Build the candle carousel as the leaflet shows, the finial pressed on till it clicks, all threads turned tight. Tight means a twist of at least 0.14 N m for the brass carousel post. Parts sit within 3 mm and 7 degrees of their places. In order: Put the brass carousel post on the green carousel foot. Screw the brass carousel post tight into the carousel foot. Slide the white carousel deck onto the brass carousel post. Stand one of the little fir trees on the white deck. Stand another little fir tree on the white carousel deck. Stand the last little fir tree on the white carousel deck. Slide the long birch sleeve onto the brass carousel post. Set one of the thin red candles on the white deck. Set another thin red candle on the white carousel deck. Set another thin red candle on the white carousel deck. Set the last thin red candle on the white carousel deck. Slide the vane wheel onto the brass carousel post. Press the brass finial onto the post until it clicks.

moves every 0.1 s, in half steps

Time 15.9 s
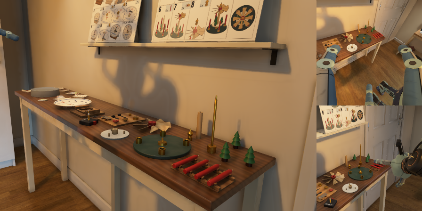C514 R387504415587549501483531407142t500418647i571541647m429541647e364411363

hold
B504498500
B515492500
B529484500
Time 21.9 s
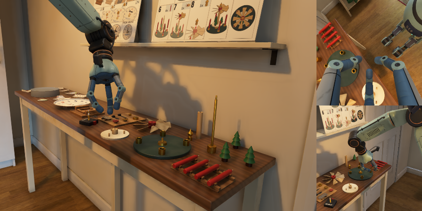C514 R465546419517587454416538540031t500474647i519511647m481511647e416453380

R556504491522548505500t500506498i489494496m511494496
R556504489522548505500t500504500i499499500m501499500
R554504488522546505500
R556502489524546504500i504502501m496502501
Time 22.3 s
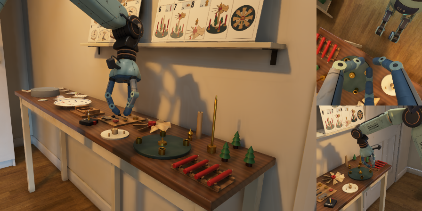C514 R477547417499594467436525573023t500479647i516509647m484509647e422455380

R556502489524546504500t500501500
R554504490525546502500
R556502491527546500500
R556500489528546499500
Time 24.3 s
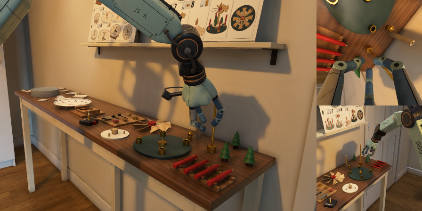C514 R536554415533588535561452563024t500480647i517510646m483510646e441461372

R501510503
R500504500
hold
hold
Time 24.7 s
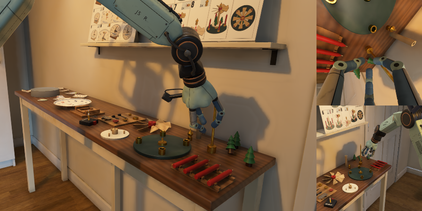C514 R536555415533587535561452563024t500480647i517510646m483510646e441462372

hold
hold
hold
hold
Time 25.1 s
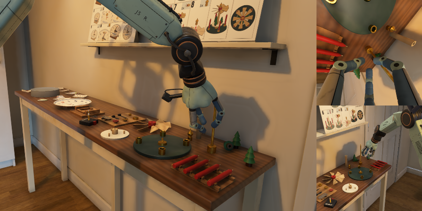C514 R536555415533587535561452563024t500480647i517510646m483510646e441462372

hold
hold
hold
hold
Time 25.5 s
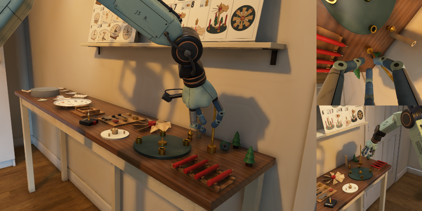C514 R536555415533587535561452563024t500480647i517510646m483510646e441462372

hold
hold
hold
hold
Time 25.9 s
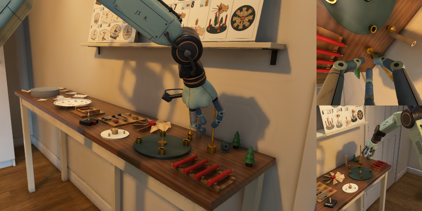C514 R536555415533587535561452563024t500480647i517510646m483510646e441462372

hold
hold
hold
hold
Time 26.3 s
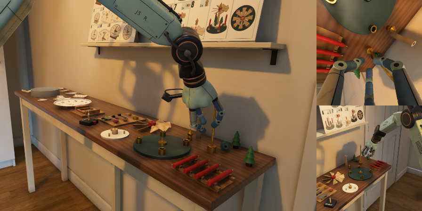C514 R536555415533587535561452563024t500480647i517510646m483510646e441462372

hold
hold
hold
R505510510500508500500
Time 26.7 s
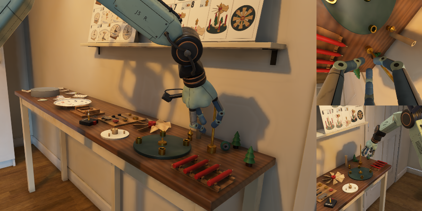C514 R537555415534587535561451562024t500480647i517510646m483510646e441462372

R510520520500516500500
R515530530498520499500
R519538531498522499500
R520542528501516498500
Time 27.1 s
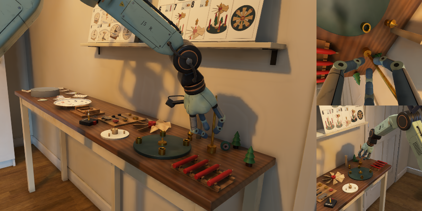C514 R540562421539588529570452553024t500480647i517510646m483510646e445465376

R518542521501508498500
R515534513
R510524508
R505512504
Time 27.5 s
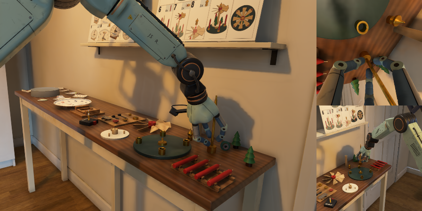C514 R543569424540587528571452552024t500480647i517510646m483510646e449470379

hold
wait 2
Rt500505500i496498500m504498500
hold
Rt500505500i496498500m504498500
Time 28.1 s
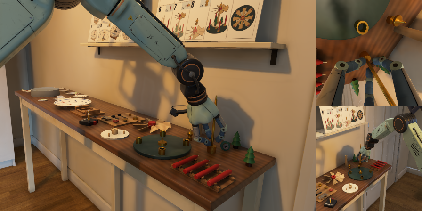C514 R543569424540587528571451552018t500484647i515509647m485509647e449470379

Rt500505500i496498500m504498500
Rt500505500i496498500m504498500
Rt500505500i496497500m504497500
Rt500505500i496497500m504497500
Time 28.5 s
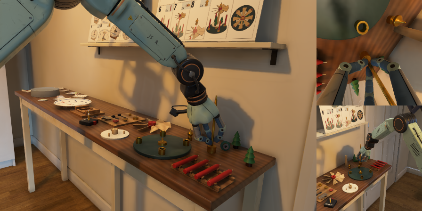C514 R543569424540587528571451552008t500489647i511506647m489507647e449470379

Rt500500499i496497500m502498500
Rt500502499i498499499m503498499
Rt500506497i494497496m507496496
Rt500508496i492496494m510495494
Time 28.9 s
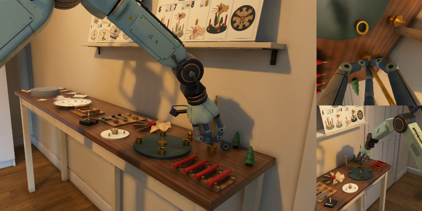C514 R543569424540587528571451552005t500490647i509505647m490506647e449470379

Rt500506497i493496496m508496495
hold
hold
R500484500m507495496
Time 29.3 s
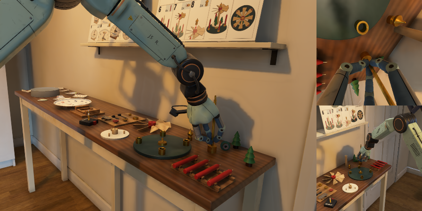C514 R543569424540587528571451552004t500491646i509505646m490506647e449470379

R496470501
R480460504500498500500
R461458508499494502500
R439462512499492502500i492497496m509495495
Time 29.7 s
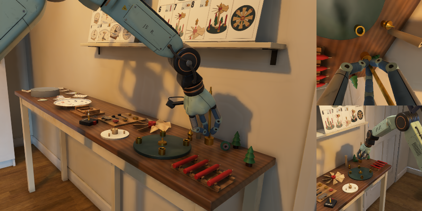C514 R539561425539588529570452553004t500491646i509505646m490505647e444466378

R420468514499490502500t500507497i491496495m510495494
R408474516499488502500i490496495m511495494
R408478516501488503500
R412484513501488503500
